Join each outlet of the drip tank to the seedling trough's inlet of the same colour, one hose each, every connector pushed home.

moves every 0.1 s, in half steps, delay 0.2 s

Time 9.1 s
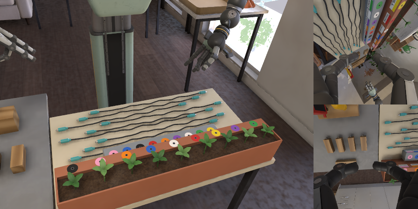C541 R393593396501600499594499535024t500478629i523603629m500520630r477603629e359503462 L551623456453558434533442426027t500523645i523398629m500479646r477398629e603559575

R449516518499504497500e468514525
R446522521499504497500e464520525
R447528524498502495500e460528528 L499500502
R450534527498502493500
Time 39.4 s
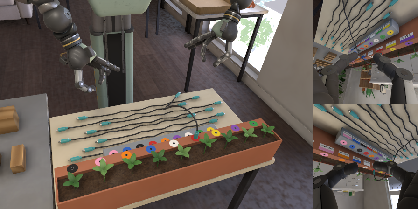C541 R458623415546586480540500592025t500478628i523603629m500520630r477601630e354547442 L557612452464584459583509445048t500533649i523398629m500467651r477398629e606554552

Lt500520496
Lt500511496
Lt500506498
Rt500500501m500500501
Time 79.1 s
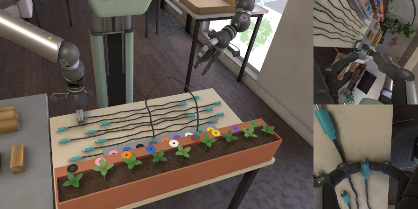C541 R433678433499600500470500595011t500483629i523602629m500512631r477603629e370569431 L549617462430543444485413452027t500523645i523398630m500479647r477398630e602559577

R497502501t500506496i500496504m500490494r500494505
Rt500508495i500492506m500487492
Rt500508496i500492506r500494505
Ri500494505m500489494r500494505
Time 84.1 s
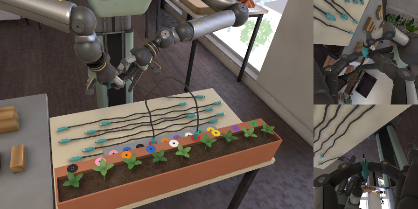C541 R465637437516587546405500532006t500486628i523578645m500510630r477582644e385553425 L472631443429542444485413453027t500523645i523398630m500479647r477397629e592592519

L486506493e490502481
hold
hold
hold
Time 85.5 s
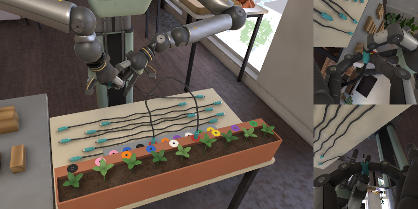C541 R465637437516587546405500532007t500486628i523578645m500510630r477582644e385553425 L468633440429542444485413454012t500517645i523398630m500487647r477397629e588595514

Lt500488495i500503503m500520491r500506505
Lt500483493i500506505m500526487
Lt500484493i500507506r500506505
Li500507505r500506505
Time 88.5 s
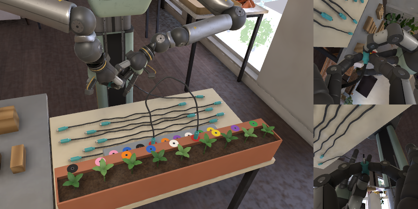C541 R465637437516587547405500532006t500486628i523578645m500510630r477582644e385553425 L468633440429542444485413454008t500514644i523401632m500488646r477402633e588595514

Li500507505r500507504
Lr500507504
Lr500507504
Li500504502r500507504
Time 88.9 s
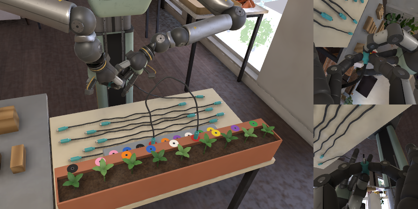C541 R465637437516587546405500532006t500486628i523578645m500510630r477582644e385553425 L468633440429542444485413454007t500514644i523408638m500489646r477410639e588595514

L499498504i500505503r500507504
hold
Li500505503
hold
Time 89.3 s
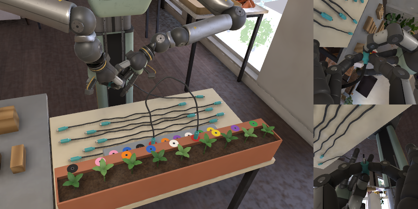C541 R465637437516587547405500532006t500486628i523578645m500510630r477582644e385553425 L468633440429542444485413454007t500514644i523413641m500489646r477418643e588595514

hold
Rt500512493m500481488 Lt500480491m500530483
Rt500503499m500495498 Lt500472484m500540471
Rt500499500m500499500 Lm500541471
Rm500499500 Lt500472484
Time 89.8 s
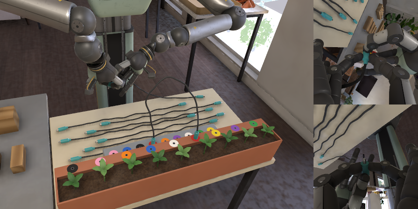C541 R465637437516587546405500532007t500486628i523578645m500510630r477582644e385553425 L468633440429542444485413454007t500514644i523418644m500489646r477421645e588595514

Rt500499499m500499499
Rt500499499m500500499
Rt500496499m500503499
Rt500492500i500510495m500508500r500508495
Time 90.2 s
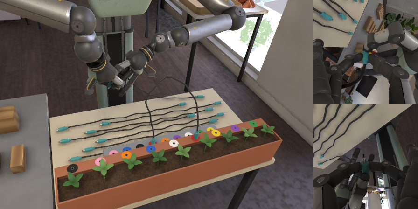C541 R465637437516587546405500532010t500484629i523578645m500512631r477582644e385553425 L468633440429542444485413454006t500513644i523418644m500489646r477421645e588595514

Ri500514492m500509500r500512492
Rt500497501i500514492r500516489
Ri500513491m500502501r500512491
Ri500512491r500509493
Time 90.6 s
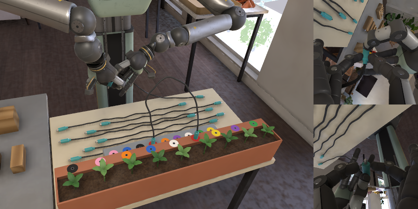C541 R465637437516587546405500532022t500478628i523585642m500518630r477588640e385553425 L468633440429542444485413454006t500513644i523418644m500489646r477421645e588595514

Rr500506495
Ri500506495m500499500
hold
R499498502
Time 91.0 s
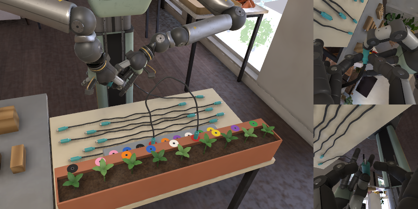C541 R465637437516587547405500532025t500478629i523601631m500520631r477601630e385553425 L468633440429542444485413454006t500513644i523418644m500489646r477421645e588595514

R499496497
R495492490e506484500
R490488481e504470501
R476482472e496468505 L501498504
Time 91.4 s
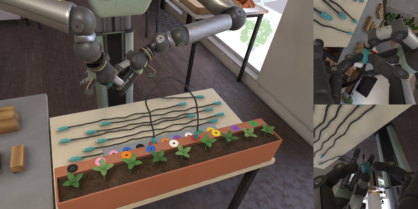C541 R465636436516587547405500532024t500478629i523602629m500520631r477602629e385553425 L468633440429542444485413454006t500513644i523418644m500489646r477421645e588595514

R460476463e488470509 L504496508502498501500
R443472459e478460514 L512490508504496501500
R432470459500502500500 L523486506509490503500
R439472464500510500500 L542480502517480506500
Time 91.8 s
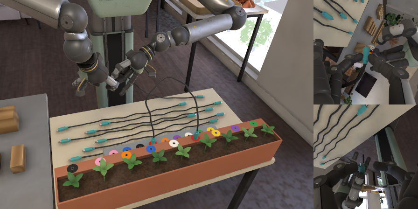C541 R456632428516587547405500532024t500478629i523602629m500520631r477602629e382544427 L469632441429542443486413452006t500513644i523418644m500489646r477421645e589594515

R455478471499522502500 L559476495525472507500
R481486483499534502500 L569474490531468509500
R501492492500544500500 L572474487533464509500
R508494494500550500500 L575472486535462510500
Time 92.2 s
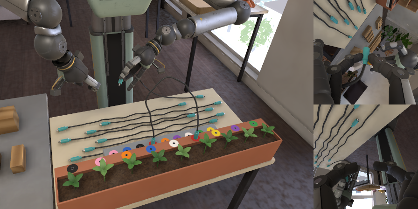C541 R447627421523587543411500546024t500478629i523602629m500520631r477602629e372542431 L481628440438549439502423437006t500513644i523418644m500489646r477421645e594588520

R511494498500550500500 L576472484535462510500
R513494498500550500500 L575474486535464510500
R513494498498552499500 L576474484535464510500
R511494498498552499500 L578474477533464509500e508444494
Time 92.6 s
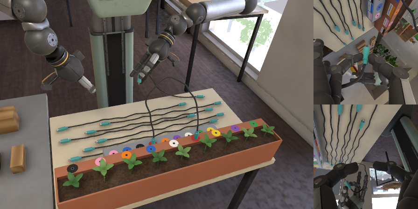C541 R449626419535587534431500572024t500478629i523602629m500520631r477602629e364546435 L496623437449558436524439425006t500513644i523418644m500489646r477421645e598579521

R512492496498550499500 L580478471533466509500
R514494496501550498500 L586482460531468509500
R513494498501550498500 L590484455531468509500
R513492498498550499500 L592484454529468508500
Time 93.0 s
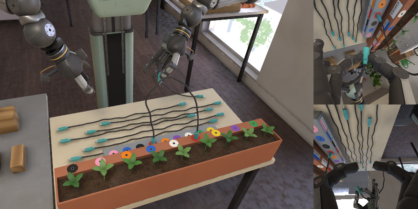C541 R452625418546587516468500595024t500478629i523602629m500520631r477602629e354550441 L516618430462571441551464422006t500513644i523418644m500489646r477421645e600567522

R513494498498552499500 L591484452529468508500
R513494498500550500500 L591484453529470508500
R514494496500550500500 L589486451527470507500
R514494496498548499500 L588490448525472507500
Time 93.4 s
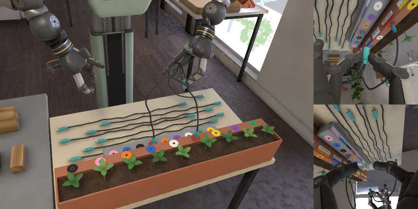C541 R455624416549587497506500600024t500478629i523602629m500520631r477602629e351552444 L537615420469581450571485431006t500513644i523418644m500489646r477421645e599561518

R513494498498542499500 L581500446523476506500
R508494501500530500500e515490488 L563520442518482504500e469486443
R506496502500518500500e510492491 L547538438510488501500
R502498501500508500500 L531554443
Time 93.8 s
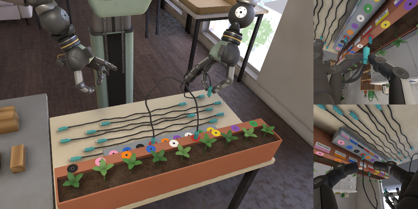C541 R458623415546587483534500594024t500478629i523602629m500520631r477602629e353552442 L553615410472586458582499442006t500513644i523418644m500489646r477421645e596558511

L518566455
L512570472
L507562487
L501548496
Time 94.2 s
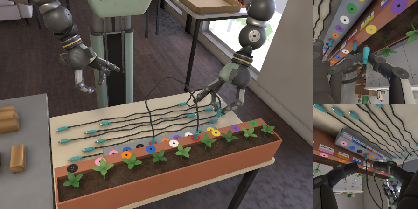C541 R458623415545587481540500592024t500478629i523602629m500520631r477602629e354551441 L559628398473588460584501445006t500513644i523418644m500489646r477421645e590560501

L500530500
hold
hold
L499498504
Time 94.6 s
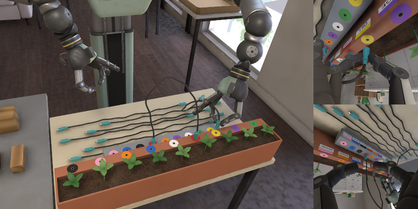C541 R458623415545587481539500592024t500478629i523602629m500520631r477602629e354551441 L560637397473588460584501445006t500513644i523418644m500489646r477421645e588565499

hold
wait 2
R501496503
hold
hold
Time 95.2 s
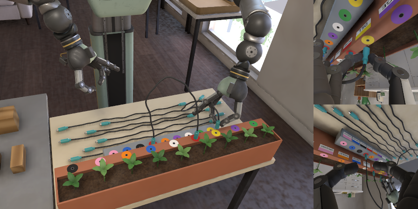C541 R458623415545587481539500592024t500478629i523602629m500520631r477602629e354551441 L560637397473588460584500445006t500513644i523418644m500489646r477421645e588566500

L501502503
L501506503
L499504502
hold
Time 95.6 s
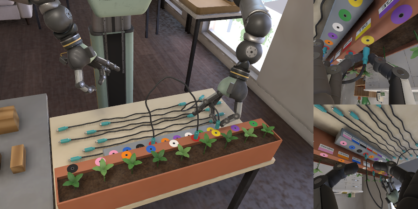C541 R458623415545587481539500592024t500478629i523602629m500520631r477602629e354551441 L560637397474588460584500445006t500513644i523418644m500489646r477421645e588566500

hold
hold
R499498504500496500500 L499482504
R497500503500490500500 L498464506
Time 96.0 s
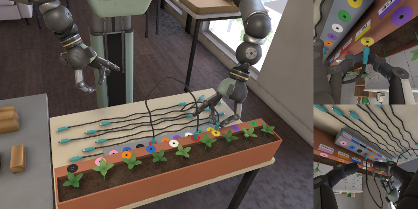C541 R459623415545587481539500592024t500478629i523602629m500520631r477602629e354551441 L560638397473588460584500445006t500513644i523418644m500489646r477421645e588566499

R494500504500484500500 L497442514
R492500506500476500500 L494426523
R490500505500468500500 L484418539
R489502507500466500500 L477428553
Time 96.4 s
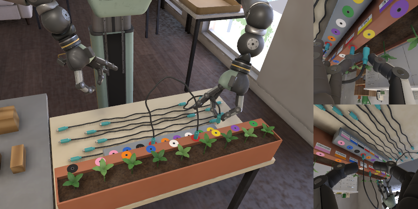C541 R458623416547587487528500596024t500478629i523602629m500520631r477602629e352551443 L559627399474587459584500445006t500513644i523418644m500489646r477421645e590561502

R489502507500462500500 L463444563496506499500e527478539
R490502505500462500500 L448462564489514496500
R490502505500462500500 L431486563483520494500
R489504507500462500500e509492493 L419500556477526494500
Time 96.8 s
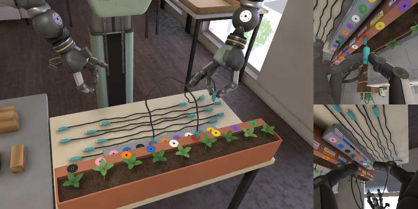C541 R455624417549587498504500600024t500478629i523602629m500520631r477602629e351552444 L553615410474587458582497443006t500513644i523418644m500489646r477421645e595557508

R490504505500462500500 L411510554475530493500
R490502505500464500500 L410510551473530493500
R490502505502462501500 L410512551473530493500
R492502506502462501500 L410514551473532493500
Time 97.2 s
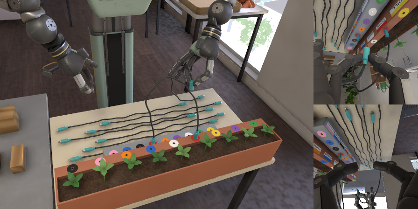C541 R453625418548587513472500596024t500478629i523602629m500520631r477602629e353551442 L532616422469579448567479429006t500513644i523418644m500489646r477421645e599562518

R492502506499462502500 L410514551470532494500
R491502507499462502500 L414512546470532494500
R491500507500462500500 L413516542469534491500e496532501
R492502506500462500500 L418518533469534491500
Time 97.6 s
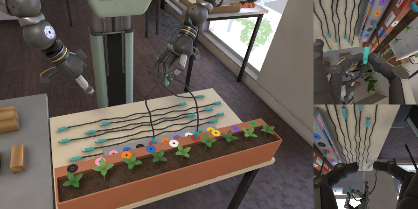C541 R451625418542587525449500586024t500478629i523602629m500520631r477602629e357550439 L514619431462571441550462422006t500513644i523418644m500489646r477421645e600567521

R490502505500462500500 L424522524469534491500
R491502507500464500500 L428524519467536492500
R491502507499462502500 L428524519465538492500
R493502508499462502500e548468479 L427524521465536490500
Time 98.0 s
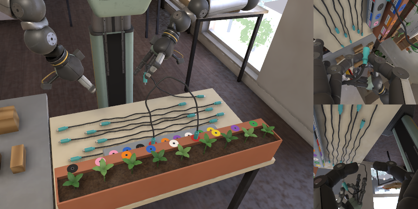C541 R449626420534587536427500568024t500478629i523602629m500520631r477602629e363547435 L497623437451560437526441423006t500512644i523418644m500489646r477421645e598575520

R495502507500464500500e549462481 L428524519465536490500
R499502508500466500500e546472482 L431524516467536492500
R509508516499472502500 L435524511469534491500
R524512521499478502500 L438522508473530493500
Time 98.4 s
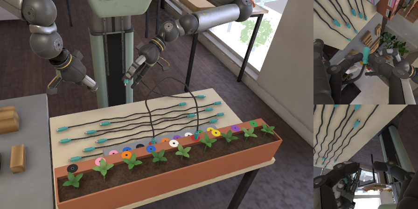C541 R447627421521587544409501542024t500478629i523602629m500520631r477602629e373541431 L479629440436548439499421439006t500512644i523418644m500489646r477421645e593589519

R539516527500486500500 L457516502480520495500
R552518533 L475512500488510498500
R552518533 L490504499
R549516530500500500500 L497500501498502499500
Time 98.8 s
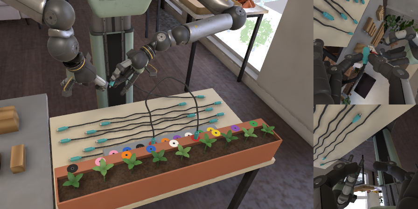C541 R453630426516587547405500532024t500478629i523602629m500520631r477602629e380541428 L469633440429542443486413452006t500512644i523418644m500489646r477421645e589595515

R534510523
R521506514
R510502508
hold
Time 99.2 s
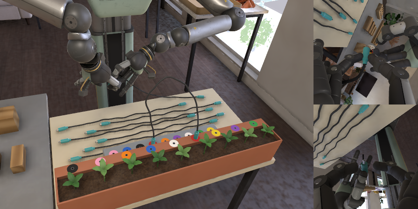C541 R462633431515587547405500531024t500478629i523602629m500520631r477602629e386544426 L468633440429542444485413454006t500512644i523418644m500489646r477421645e588596515

hold
hold
R501502509
R505506517
R507508522
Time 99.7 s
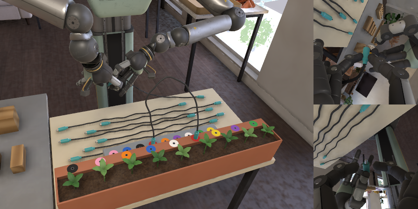C541 R463634431515587547405500532024t500478629i523602629m500520631r477602629e387544425 L468633440429542444485413454006t500512644i523418644m500489646r477421645e588596515

R507508522
R505508521
R506506519
hold
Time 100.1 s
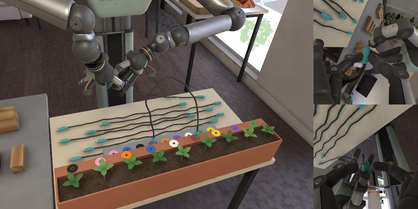C541 R464636436515587547405500532024t500478629i523602629m500520631r477602629e387546425 L468633440429542444485413454006t500512644i523418644m500489646r477421645e588596515

R501500504
hold
hold
R497498503t500503500m500496500
R494498504t500505500m500495500
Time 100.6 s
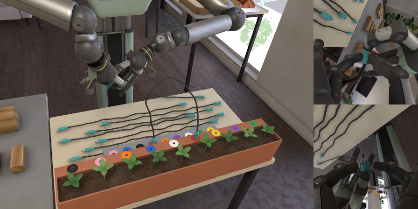C541 R465636437515587547405500532024t500478629i523602629m500520631r477602629e387547425 L468633440429542444485413454006t500512644i523418644m500489646r477421645e588596515

Rm500495500
Rt500504500m500495500
Rt500503500m500495500
Rt500498500m500495500
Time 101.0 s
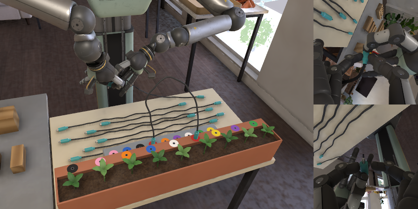C541 R464636437515587547405500532016t500482629i523602629m500516631r477602629e386547425 L468633440429542444485413454006t500512644i523418644m500489646r477421645e588596515

Rm500495500
Rt500500499m500499500 L499498502
Rt500505498i500498502m500493496r500498502
Rt500510495i500494505m500488491r500494505
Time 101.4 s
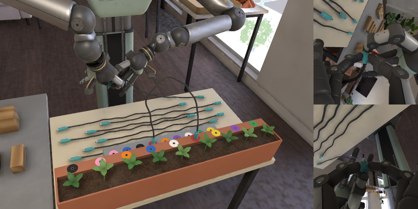C541 R464636437515587547405500532012t500481629i523602629m500511631r477602629e386546425 L468633440429542444485413454006t500512644i523418644m500489646r477421645e588596515

Rt500512494m500483489
Ri500494505m500485490r500494505
Rt500511495i500494505m500484490r500494505
Ri500494505r500494505
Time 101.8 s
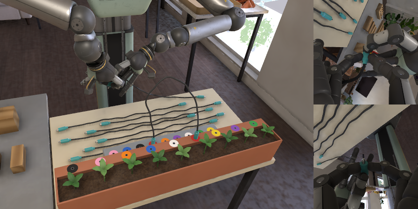C541 R464636438515587547405500532008t500484628i523598633m500509630r477598633e386547425 L468633440429542444485413454006t500512644i523418644m500489646r477421645e588596515

Ri500493505r500493505 Lt500474485
Rm500483490 Lt500483491i500494496m500530482r500493496
Lt500499498i500485490m500507495r500486492
Ri500498501r500498501 Lt500510501i500485490m500491500r500481487
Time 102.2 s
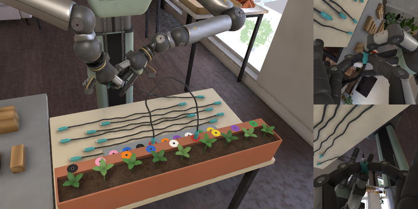C541 R464636437515587547405500532007t500484628i523591639m500510630r477591639e386547425 L468633440429542444485413454006t500512644i523418644m500489646r477421645e588596515

Ri500497501r500498501 Lt500511501i500487491m500489500r500483488
Ri500497502r500497502 Lt500511502i500491492m500489501r500488491
Ri500496502r500496502 Lt500506501m500494501
Ri500495503 Lt500502500m500499500
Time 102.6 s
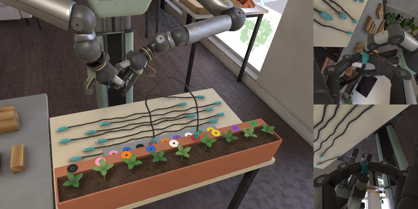C541 R464636437515587547405500532007t500484628i523586641m500510630r477587641e386546425 L468633440429542444485413454021t500520644i523402633m500481646r477402633e588596515

Ri500498501r500499501 Li500498498m500501500
Ri500498501r500498501 Li500498498
L501498503
Rt500510494r500501499 L506496506
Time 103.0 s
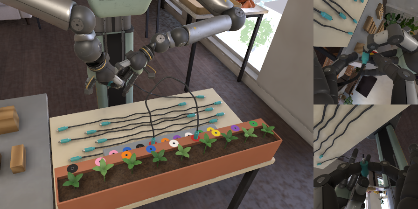C541 R464636437515587547405500532007t500484628i523583643m500510630r477584643e386546425 L468633440429542444485413454028t500524645i523402633m500478646r477398630e588596515

Ri500498500r500500499 L511492510i500498498
Rr500499500 L517488517e516482514
Ri500498501r500497501 L521486518
Ri500497501r500495502 L519488517
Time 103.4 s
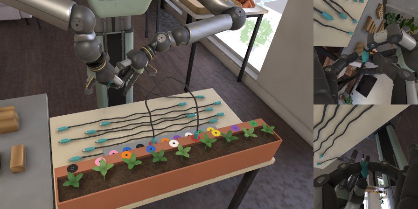C541 R464636437515587547405500532007t500484628i523581644m500510630r477583643e386546425 L470632442429542444485413454027t500523645i523404635m500478646r477398630e590594517

L515492512
hold
hold
L499500502
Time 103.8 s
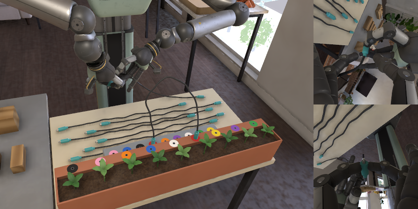C541 R464636438515587547405500532007t500484628i523577645m500510630r477579645e386546425 L473630444429542444485413454027t500523645i523405635m500478646r477398630e592592520

hold
hold
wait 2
L492506499495500502500
L483512494490500505500
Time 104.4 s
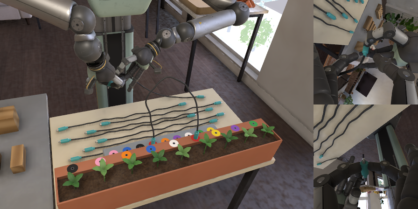C541 R464636438515587547405500532007t500484628i523577645m500510630r477578645e386546425 L473630444429542444485413454027t500523645i523405635m500478646r477398630e592592520

L478512490488500504500
L479510488490500503500
L482508490
L487506493
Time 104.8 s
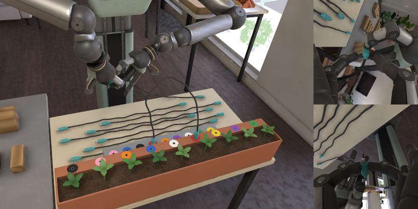C541 R464636438515587547405500532007t500484628i523577645m500510630r477578645e386546425 L469633442427536441487409460027t500523645i523405635m500478646r477398630e589597519

hold
hold
L499498502
hold
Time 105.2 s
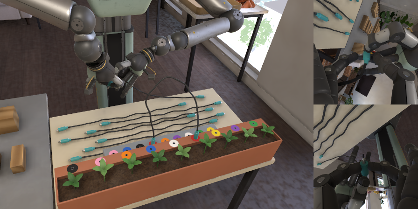C541 R464636437515587547405500532007t500484628i523577645m500510630r477578645e386546425 L468634441427535441488409461027t500523645i523405635m500478646r477398630e588599518

hold
hold
L500498500
hold
hold
L499498502
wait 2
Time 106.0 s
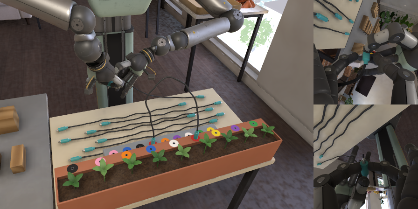C541 R464636437515587547405500532007t500484628i523577645m500510630r477578645e386546425 L468634440427535441488409461027t500523645i523405635m500478646r477398630e588599518

Lt500497500i500493494m500503500
Lt500496500m500504500
Lm500504500
Lt500496500m500504500
Lt500496500m500504500
Lt500496500m500504500
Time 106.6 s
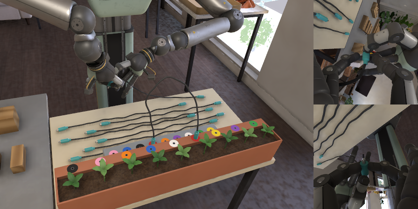C541 R464636437515587547405500532007t500484628i523577645m500510630r477578645e386546425 L468634440427535441488409461019t500520644i523400632m500482646r477398630e588599518

Lt500496500m500504500
Lt500496500m500504500
Lt500496500m500504500
Lt500498500m500504499
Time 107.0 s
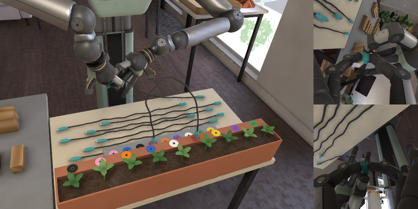C541 R464636437515587547405500532007t500484628i523577645m500510630r477578645e386546425 L468634440427535441488409461012t500516644i523400631m500486646r477398630e588599518

Lt500492497i500501500m500514494r500502502
Lt500486494i500503503m500523489r500505504
Lt500484493i500506505m500524488r500508507
Li500506504
Li500506504r500506505
